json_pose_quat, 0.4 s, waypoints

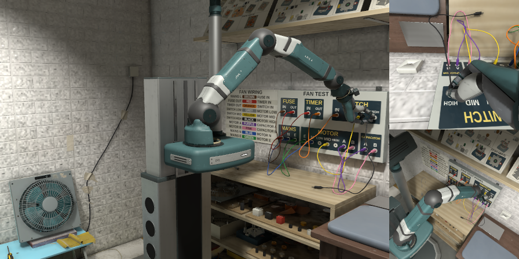R 353 669 301, 58 78 -23, -37 0 -93, 0, tips 15 36 124, 16 57 125, 6 44 72. Base. Camera 963 -830 457, -75 65 -14, 66 75 -1
{"arm": {"position": [0.353, 0.669, 0.301], "rotation": [0.612, -0.699, 0.356, -0.106], "gripper": 0.000, "thumb": [0.015, 0.036, 0.124], "index": [0.016, 0.057, 0.125], "middle": [0.006, 0.044, 0.072]}, "base": [0.000, 0.000, 0.000]}

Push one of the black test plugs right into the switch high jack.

{"arm": {"position": [0.353, 0.679, 0.303], "rotation": [0.613, -0.699, 0.354, -0.104], "thumb": [0.019, 0.067, 0.110], "index": [0.022, 0.027, 0.109], "middle": [0.006, 0.044, 0.068]}}
